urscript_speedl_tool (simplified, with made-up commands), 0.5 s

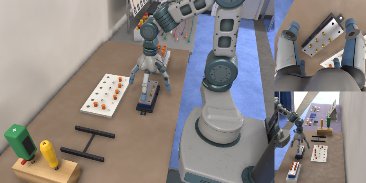R 51 566 757, 0 100 1, -96 0 28, 156, tips 0 -88 159, 98 0 156, 0 86 160, -98 0 156. Base. Camera 654, 0 63 78, 100 1 0

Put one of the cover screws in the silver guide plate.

speedl(in_tool([0.000, 0.013, -0.002, 0.00, 0.00, -0.05]), a=5)
rq_move(26)
set_thumb([0.000, 0.024, 0.000])
set_index([-0.026, 0.000, -0.001])
set_middle([0.000, -0.026, 0.001])
set_ring([0.026, 0.000, -0.001])
set_base([0.000, 0.000, 0.000])
